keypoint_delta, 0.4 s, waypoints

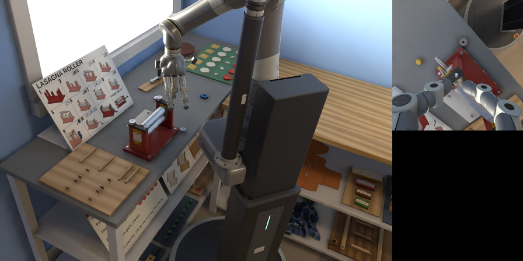R -40 810 1277, 0 100 0, 28 0 -96, 15, tips 0 -21 176, 30 122 159, 0 18 177, -30 122 160. Base. Camera 1870, 5 62 79, 100 -8 0

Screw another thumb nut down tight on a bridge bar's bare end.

R509499504528502513465499475t500490501i500503497m500511501r500504496 B500500500
